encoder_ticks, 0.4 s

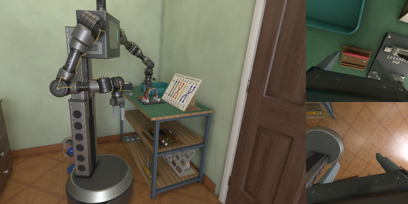R joints -29 9 -3 132 -35 -99 7, 224 -274 865, 11 -19 -98, 56 -80 22, 110. L joints 39 70 -77 92 -57 -13 -47, 331 524 842, -6 -4 -100, 46 -89 0, 105. Torso joints 895. Base. Camera 459 -1265 1265, -3 96 -28, 100 5 5
1715,2151,2014,3554,1649,917,2125,110,2488,2848,1176,3094,1397,1895,1510,105,895,0,0,2048

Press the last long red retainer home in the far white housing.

1715,2151,2014,3555,1649,918,2125,110,2468,2823,1168,3053,1433,1889,1481,102,895,0,0,2048
